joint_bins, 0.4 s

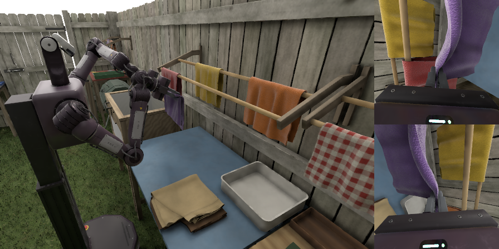R joints 38 4 -11 128 -16 -106 -61, 559 -165 500, 87 -6 -49, 49 -4 87, 5. L joints 140 21 -109 112 -68 -19 87, 572 27 500, 87 -6 -49, -49 4 -87, 5. Torso joints 796. Base. Camera 137 -1054 811, 43 79 -44, 88 -48 -1

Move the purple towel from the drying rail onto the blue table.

98 157 121 141 128 138 160 8 110 124 116 131 154 113 114 7 127 128 128 128
